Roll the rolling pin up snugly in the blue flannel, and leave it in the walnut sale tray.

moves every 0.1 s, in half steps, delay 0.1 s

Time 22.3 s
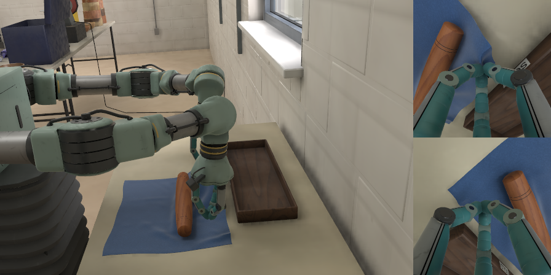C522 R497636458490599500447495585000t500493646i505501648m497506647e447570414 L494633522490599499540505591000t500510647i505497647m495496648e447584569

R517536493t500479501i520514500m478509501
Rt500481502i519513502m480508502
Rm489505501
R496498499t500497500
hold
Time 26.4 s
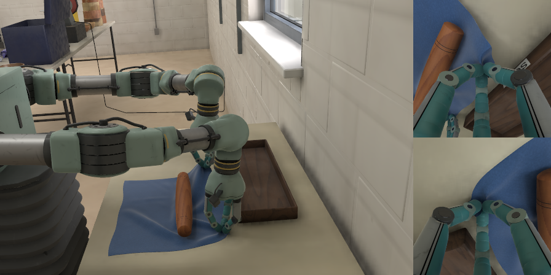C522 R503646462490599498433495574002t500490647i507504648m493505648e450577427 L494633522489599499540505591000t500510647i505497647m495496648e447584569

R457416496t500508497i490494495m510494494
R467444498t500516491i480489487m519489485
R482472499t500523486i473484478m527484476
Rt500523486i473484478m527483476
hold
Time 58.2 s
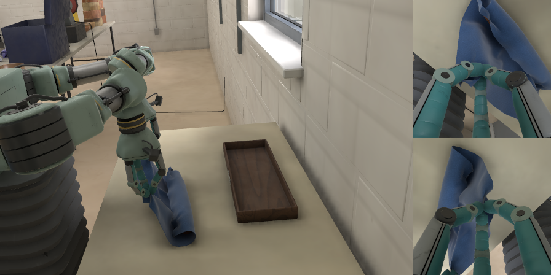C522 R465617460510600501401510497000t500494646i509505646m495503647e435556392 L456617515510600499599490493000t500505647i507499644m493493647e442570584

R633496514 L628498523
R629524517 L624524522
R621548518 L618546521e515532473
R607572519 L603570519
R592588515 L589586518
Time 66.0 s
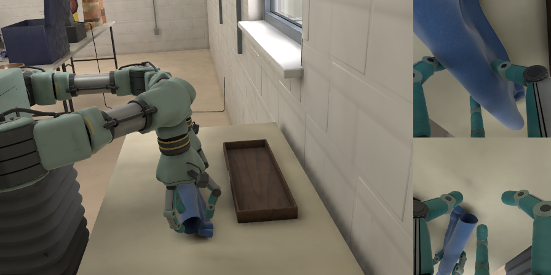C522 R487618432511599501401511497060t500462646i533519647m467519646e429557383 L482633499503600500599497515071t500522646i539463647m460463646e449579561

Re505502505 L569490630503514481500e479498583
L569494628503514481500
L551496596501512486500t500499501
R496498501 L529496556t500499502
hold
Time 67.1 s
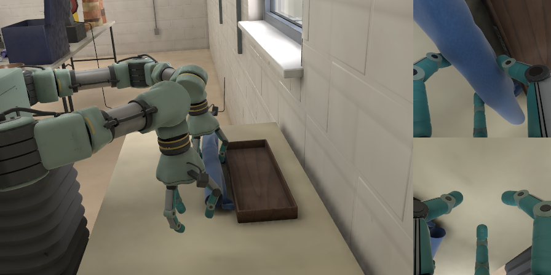C522 R487619432511599501401511497060t500462646i533519647m467519646e429557383 L497632524515599501599485505070t500530650i540471647m460471647e444577579

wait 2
L537500503501500494500
L576504506500500488500
L603510507502500487500
L607514506500500490500
L597520506
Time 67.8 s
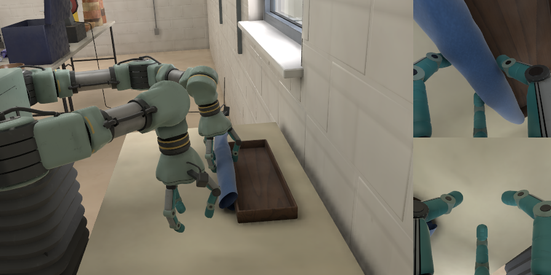C522 R487618432511599500401511497060t500462646i533519647m467519646e429557383 L509633525520598501598480505070t500530650i540471647m460471647e446578575

L583528507
L568534506
L556538504
L545534502
L535528504
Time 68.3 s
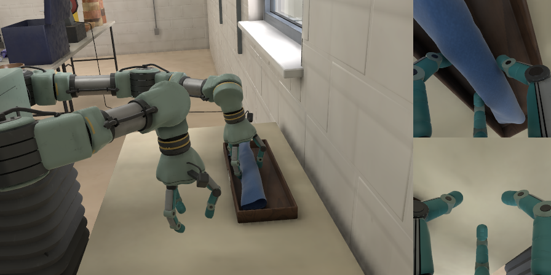C522 R487619432511599501401511497060t500462646i533519647m467519646e429557383 L526640526521598501598479505070t500530650i540472647m460471647e450581559

L521516502502500498500
L509510502
hold
hold
hold
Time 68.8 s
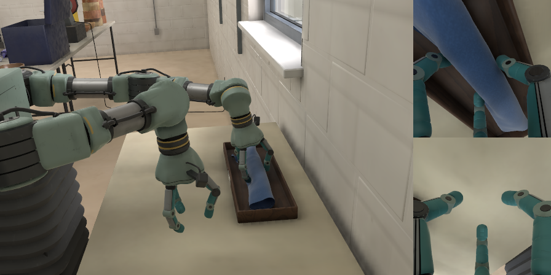C522 R487618432511599501401511497060t500462646i533519647m467519646e429557383 L530642525522597501597478505069t500530650i539472647m461471646e450582550

hold
hold
hold
Lt500513497i515492500m484497500
Li518489498
Lt500516498i519490498m485496500
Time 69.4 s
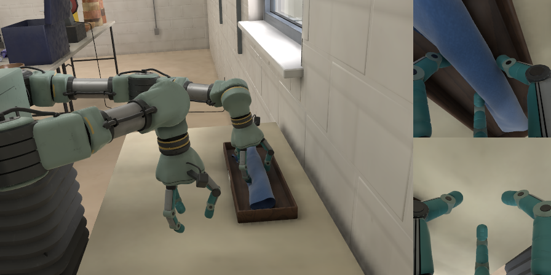C522 R487619432511599501401511497060t500462646i533519647m467519646e430557383 L530643526522597502597478505073t500532649i542471647m458472647e450583549

Li511496499m492496500
L493496503t500505500i503502501m496498500
Lt500502500i499504501
hold
Li499502500
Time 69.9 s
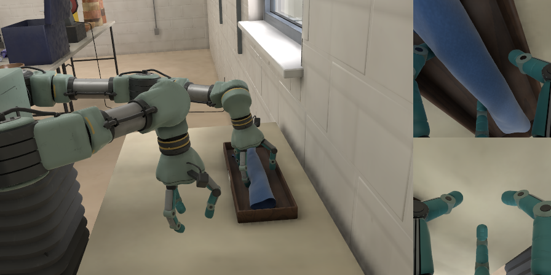C522 R487618432511599501401511497060t500462646i533519647m467519646e429557383 L530644526522597502597478505107t500548647i559464647m442467647e450583550

hold
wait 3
L490496502
hold
hold
hold
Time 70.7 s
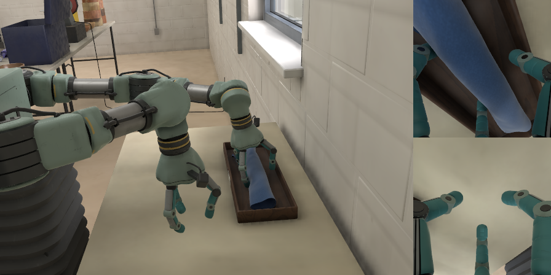C522 R487619432511599501401511497060t500462646i533519647m467519646e429557383 L530643526522597502597478505106t500548647i558466647m442467647e450583551

hold
L486466501
L476432500
L464406501
L449402499
L429408499
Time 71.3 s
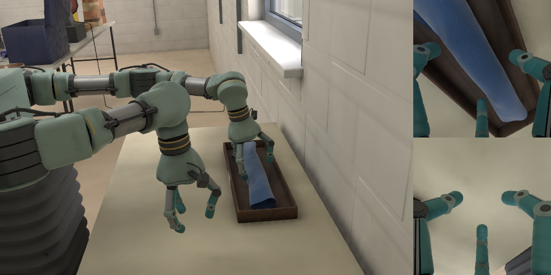C522 R487619432510599501401511497060t500462646i533519647m467519646e429557383 L527636526523597502597477505106t500548647i558466647m442467647e450578556

L410416496
L398424497
L396430497e478468567
L423450500
hold
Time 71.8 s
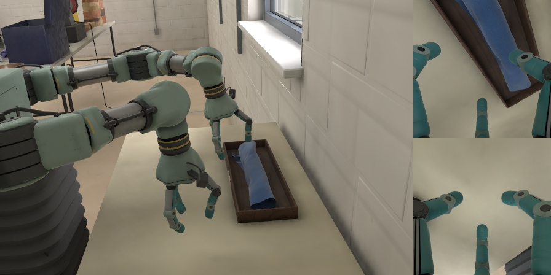C522 R487618432511599501401511497060t500462646i533519647m467519646e429557383 L511619525523597502597477505106t500548647i558466647m442467647e446568573

hold
hold
hold
hold
hold
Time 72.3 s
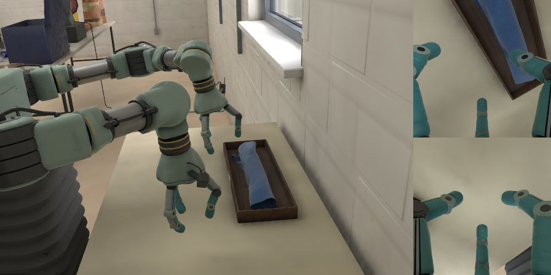C522 R487619432510599501401510497060t500462646i533519647m467519646e430557383 L506616525522597502597478505106t500548647i558466647m442467647e445567576

hold
L500496500
R498496500
hold
L498498500
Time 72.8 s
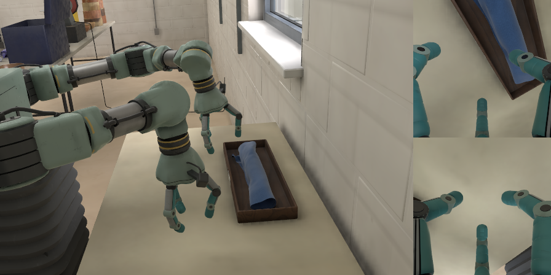C522 R487618432511599501401511497060t500462646i533519647m467519646e429557383 L506615525522597502597478505106t500548647i558466647m442467647e445567576

hold
hold
hold
hold
hold
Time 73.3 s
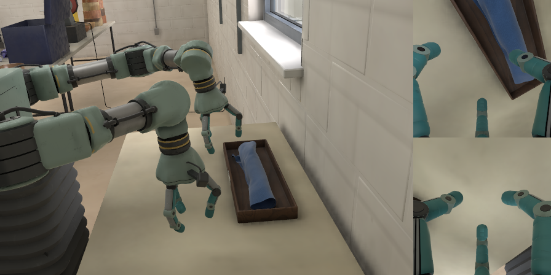C522 R487618432511599501401511497060t500462646i533519647m467519646e429557383 L506615525522597502597478505106t500548647i558466647m442467647e445567575

hold
hold
hold
hold
hold
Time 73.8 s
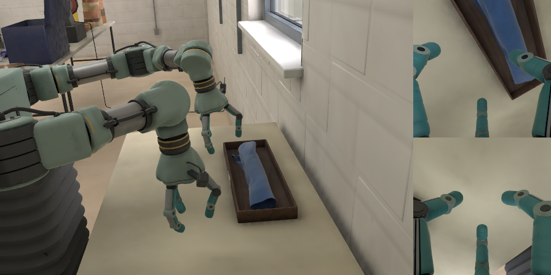C522 R487618432511599501401511497060t500462646i533519647m467519646e429557383 L506615525522597502597478505106t500548647i558466647m442467647e445567575

done
